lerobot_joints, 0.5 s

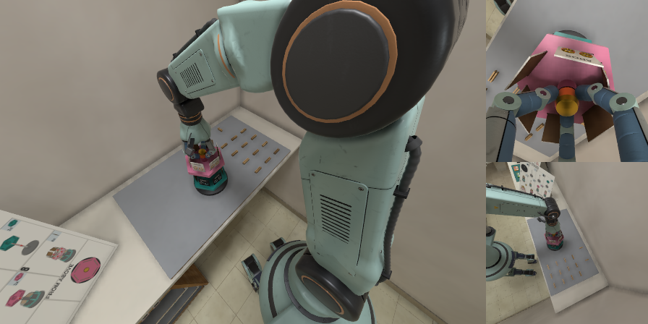R joints -18 10 101 -3 60 -15, 427 133 1055, 0 0 -100, 83 55 0, 23, tips 0 -20 146, 17 10 146, -17 10 147. Torso joints 259. Base. Camera 39 176 1498, 52 -27 -81, -46 -89 0
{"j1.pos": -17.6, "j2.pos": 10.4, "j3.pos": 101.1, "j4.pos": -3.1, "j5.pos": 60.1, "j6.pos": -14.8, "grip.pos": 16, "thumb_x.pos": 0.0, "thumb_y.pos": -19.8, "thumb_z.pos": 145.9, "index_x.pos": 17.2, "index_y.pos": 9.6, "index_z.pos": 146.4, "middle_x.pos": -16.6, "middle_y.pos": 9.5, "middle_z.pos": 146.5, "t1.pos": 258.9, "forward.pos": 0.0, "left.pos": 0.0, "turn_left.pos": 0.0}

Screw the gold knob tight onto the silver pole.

{"j1.pos": -17.4, "j2.pos": 10.5, "j3.pos": 100.9, "j4.pos": -2.8, "j5.pos": 60.3, "j6.pos": 50.0, "grip.pos": 6, "thumb_x.pos": 0.0, "thumb_y.pos": -13.3, "thumb_z.pos": 143.2, "index_x.pos": 5.9, "index_y.pos": 3.9, "index_z.pos": 141.2, "middle_x.pos": -5.4, "middle_y.pos": 3.5, "middle_z.pos": 141.4, "t1.pos": 258.9, "forward.pos": 0.0, "left.pos": 0.0, "turn_left.pos": 0.0}
